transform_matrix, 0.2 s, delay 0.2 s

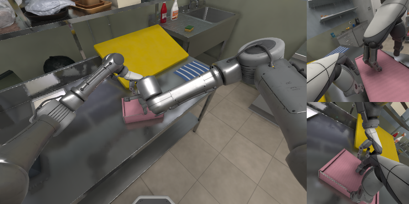R 576 53 932, -9 -1 -100, 97 21 -9, 59, tips 12 13 134, 25 89 135, 7 89 135, -11 43 72. L 684 78 919, -19 -11 -98, -21 98 -7, 17, tips 15 -28 134, 16 -74 136, 7 -47 80, -10 -43 71. Base. Head 0 49. Camera 133 1 1478, 66 0 -75, 0 -100 0
right matrix: -0.208 0.974 -0.085 0.576 0.978 0.208 -0.014 0.053 0.004 -0.086 -0.996 0.932; gripper: 0.059; thumb: 0.012 0.013 0.134; index: 0.025 0.089 0.135; middle: 0.007 0.089 0.135; ring: -0.011 0.043 0.072
left matrix: -0.960 -0.206 -0.187 0.684 -0.188 0.976 -0.110 0.078 0.206 -0.070 -0.976 0.919; gripper: 0.017; thumb: 0.015 -0.028 0.134; index: 0.016 -0.074 0.136; middle: 0.007 -0.047 0.080; ring: -0.010 -0.043 0.071
base: 0.000 0.000 0.000
head: 0.001 0.850

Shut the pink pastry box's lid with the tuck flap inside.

right matrix: -0.208 0.973 -0.103 0.575 0.978 0.207 -0.023 0.052 -0.001 -0.106 -0.994 0.927; gripper: 0.060; thumb: 0.013 0.013 0.134; index: 0.026 0.090 0.136; middle: 0.007 0.090 0.136; ring: -0.011 0.043 0.071
left matrix: -0.960 -0.206 -0.190 0.684 -0.188 0.976 -0.109 0.079 0.208 -0.069 -0.976 0.918; gripper: 0.010; thumb: 0.015 -0.033 0.133; index: 0.017 -0.069 0.134; middle: 0.007 -0.047 0.078; ring: -0.010 -0.043 0.069
head: 0.004 0.850
